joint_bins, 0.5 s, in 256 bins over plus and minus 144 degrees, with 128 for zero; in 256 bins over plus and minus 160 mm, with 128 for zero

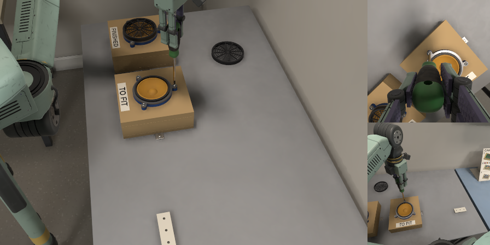R joints -55 120 61 104 52 107 9, 604 -55 262, 0 0 -100, -95 -32 0, 31. Torso joints 618. Base. Camera 124 -688 873, 40 50 -77, 78 -63 0

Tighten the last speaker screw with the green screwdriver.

128 128 128 128 128 128 73 39 129 128 128 128
